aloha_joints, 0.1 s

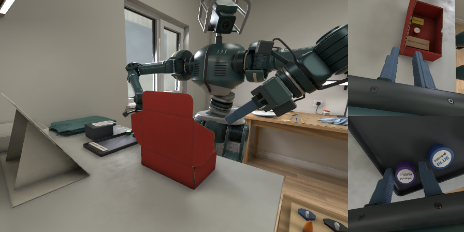R joints 83 64 -121 120 -114 60 -104, 329 -280 820, 0 0 -100, -22 -98 0, 41. L joints 93 60 -101 76 144 -73 -84, 514 266 1045, 0 -77 -64, -100 -2 2, 24. Torso joints 439. Base. Camera 894 382 1127, -77 -60 -22, -62 79 2
[1.623, 1.048, -1.765, 1.334, 2.513, -1.266, -1.473, 0.22, 1.444, 1.123, -2.111, 2.096, -1.988, 1.044, -1.818, 0.37, 0.439, 0.000, 0.000, 0.000]

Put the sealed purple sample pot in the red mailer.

[1.623, 1.048, -1.765, 1.334, 2.514, -1.266, -1.473, 0.22, 1.443, 1.123, -2.111, 2.095, -1.988, 1.044, -1.819, 0.23, 0.439, 0.000, 0.000, 0.000]
